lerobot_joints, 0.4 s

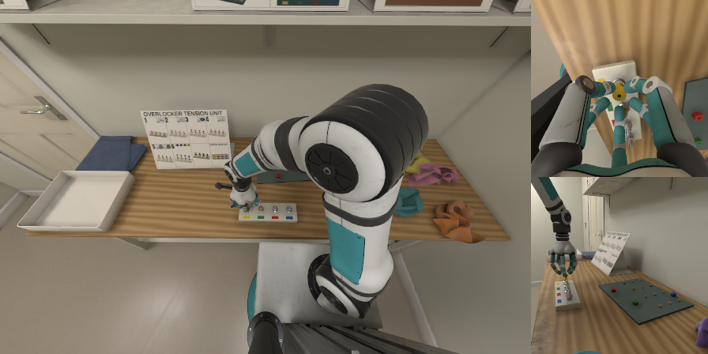R joints -45 16 128 0 36 108, 345 290 87, 0 0 -100, 46 -89 0, 32, tips 0 -24 146, 23 -8 146, 14 19 147, -14 20 147, -23 -8 146. Torso joints 668. Camera 13 192 782, 57 2 -82, 5 -100 0
{"j1.pos": -45.5, "j2.pos": 16.1, "j3.pos": 127.8, "j4.pos": -0.3, "j5.pos": 36.2, "j6.pos": 108.1, "grip.pos": 20, "thumb_x.pos": 0.0, "thumb_y.pos": -23.8, "thumb_z.pos": 146.0, "index_x.pos": 23.4, "index_y.pos": -7.7, "index_z.pos": 146.3, "middle_x.pos": 14.2, "middle_y.pos": 19.5, "middle_z.pos": 146.5, "ring_x.pos": -14.3, "ring_y.pos": 19.6, "ring_z.pos": 146.5, "little_x.pos": -23.2, "little_y.pos": -7.5, "little_z.pos": 146.4, "t1.pos": 667.6}

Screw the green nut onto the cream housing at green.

{"j1.pos": -41.5, "j2.pos": 13.5, "j3.pos": 127.7, "j4.pos": -0.3, "j5.pos": 38.8, "j6.pos": 86.8, "grip.pos": 20, "thumb_x.pos": 0.0, "thumb_y.pos": -23.9, "thumb_z.pos": 146.0, "index_x.pos": 23.3, "index_y.pos": -7.8, "index_z.pos": 146.2, "middle_x.pos": 14.4, "middle_y.pos": 19.6, "middle_z.pos": 146.6, "ring_x.pos": -14.4, "ring_y.pos": 19.6, "ring_z.pos": 146.5, "little_x.pos": -23.3, "little_y.pos": -7.7, "little_z.pos": 146.4, "t1.pos": 667.6}
